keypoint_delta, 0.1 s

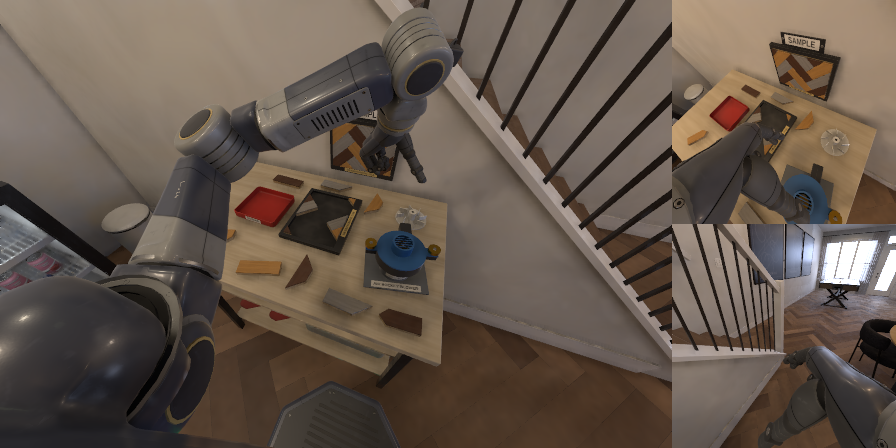R 470 289 51, 19 79 58, 98 -12 -17, 96, tips 15 -12 123, 23 106 124, 6 106 125, -10 40 70, -21 39 63. L 132 276 407, 44 90 -5, 54 -31 -78, 96, tips 15 12 123, 23 -106 124, 6 -106 125, -10 -40 66, -21 -38 60. Base. Head 20 47. Camera 556, 0 73 68, 100 0 0

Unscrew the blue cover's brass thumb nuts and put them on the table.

R500500503514501496487503503t500512501i500485501m500488500r500500496l500501497 L500501500488507507510496491t500488501i500515501m500512500r501500500l500500500 B500500500 E499500
